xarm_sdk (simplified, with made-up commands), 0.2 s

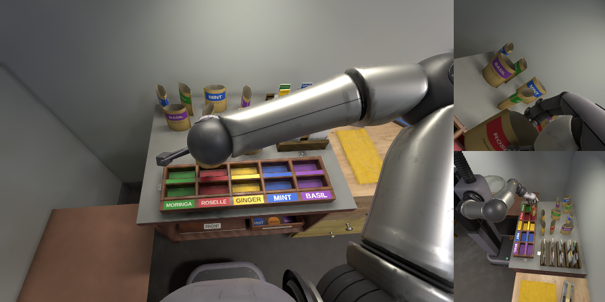R 415 19 175, 10 0 -99, 99 2 10, 28, tips 13 17 105, 20 58 105, 5 58 105, -8 35 51. Base. Head -4 57. Camera 120 -6 589, 54 -4 -84, -7 -100 0
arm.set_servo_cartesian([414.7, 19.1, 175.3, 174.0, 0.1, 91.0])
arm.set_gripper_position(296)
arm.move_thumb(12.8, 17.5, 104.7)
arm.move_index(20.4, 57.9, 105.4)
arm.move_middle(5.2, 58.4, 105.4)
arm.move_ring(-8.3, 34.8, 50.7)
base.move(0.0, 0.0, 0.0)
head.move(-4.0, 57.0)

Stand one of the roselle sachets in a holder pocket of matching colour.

arm.set_servo_cartesian([410.0, 14.7, 154.8, 174.2, 0.1, 90.0])
arm.set_gripper_position(140)
arm.move_thumb(13.5, 23.6, 103.7)
arm.move_index(20.0, 54.3, 104.7)
arm.move_middle(5.1, 55.5, 104.7)
base.move(-0.1, 0.0, 0.0)
